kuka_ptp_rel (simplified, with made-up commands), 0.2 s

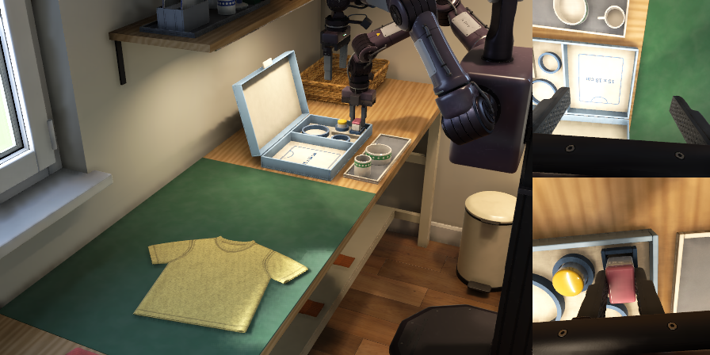R joints -57 139 36 90 -60 24 44, 530 -326 58, 0 0 -100, -100 1 0, 28. L joints 147 -10 -132 66 -74 71 154, 503 -18 346, 0 0 -100, 0 100 0, 110. Torso joints 647. Base. Camera -147 1720 954, 40 -79 -46, -90 -44 -2

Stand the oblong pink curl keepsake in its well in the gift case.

R: PTP_REL {A1 -0.64, A2 -0.04, A3 -0.12, A4 -0.05, A5 0.60, A6 -0.43, A7 0.12}
R: GRIP(23.8)
